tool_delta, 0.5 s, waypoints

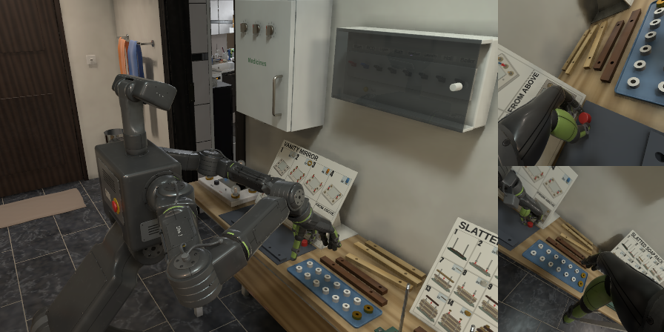R 166 624 923, -1 100 0, 84 1 55, 96, tips 15 -12 123, 21 106 124, 4 106 125, -13 107 122, -28 104 102. L 199 810 1253, -1 100 0, -100 -1 4, 9, tips 15 -29 124, 15 -63 125, 6 -44 71, -10 -40 62, -21 -39 57. Base. Camera 831, 0 38 92, 100 0 0

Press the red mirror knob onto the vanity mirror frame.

R500500500500500500500t500500500 L499500491500500500491t501489497i501510497m500500495r500500496l500499496 B500500500
